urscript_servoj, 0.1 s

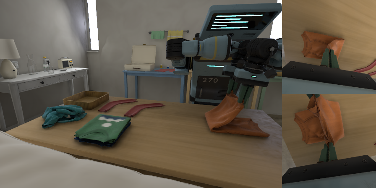R joints 138 7 -88 107 99 -99 96, 403 16 151, 12 -14 -98, 7 -99 15, 4. L joints 125 17 -77 84 96 -97 -108, 543 31 151, -5 -14 -99, 8 -99 14, 4. Torso joints 296. Base. Camera 1261 -177 354, -92 -29 -27, -30 95 0
servoj([2.4019, 0.1207, -1.5293, 1.8720, 1.7245, -1.7265, 1.6697]) # right
rq_move(245) # right
servoj([2.1878, 0.3008, -1.3399, 1.4651, 1.6708, -1.6988, -1.8768]) # left
rq_move(246) # left
set_torso([0.296])
set_base([0.000, 0.000, 0.0000])

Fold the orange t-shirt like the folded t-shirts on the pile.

servoj([2.4014, 0.1225, -1.5294, 1.8724, 1.7243, -1.7263, 1.6684]) # right
rq_move(242) # right
servoj([2.1876, 0.2991, -1.3401, 1.4622, 1.6704, -1.6982, -1.8781]) # left
rq_move(255) # left
set_base([-0.001, 0.003, 0.0000])
